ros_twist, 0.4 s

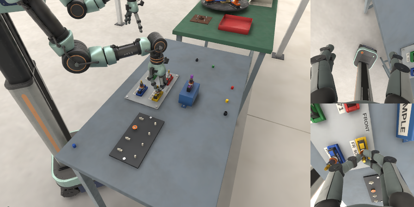R 485 -229 889, 0 0 -100, 56 -83 1, 2, tips 0 -10 145, 12 10 145, -12 9 146. L 509 259 994, 0 0 -100, 31 -95 0, 126, tips 0 75 145, 12 -74 147, -12 -74 147. Base. Camera 231 -929 1512, 23 67 -70, 94 -33 0

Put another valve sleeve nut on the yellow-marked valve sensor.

right_twist: {linear: {x: 0.007, y: 0.004, z: 0.000}, angular: {x: 0.01, y: -0.01, z: -2.13}}
right_gripper: {position: 0.000}
right_thumb: {thumb_x: 0.000, thumb_y: 0.000, thumb_z: 0.000}
right_index: {index_x: 0.000, index_y: 0.000, index_z: 0.000}
right_middle: {middle_x: 0.000, middle_y: 0.000, middle_z: 0.000}
left_twist: {linear: {x: 0.000, y: 0.000, z: 0.000}, angular: {x: 0.00, y: 0.00, z: 0.00}}
left_gripper: {position: 0.126}
left_thumb: {thumb_x: 0.000, thumb_y: 0.000, thumb_z: 0.000}
left_index: {index_x: 0.000, index_y: 0.000, index_z: 0.000}
left_middle: {middle_x: 0.000, middle_y: 0.000, middle_z: 0.000}
cmd_vel: {linear: {x: 0.000, y: 0.000}, angular: {z: 0.000}}
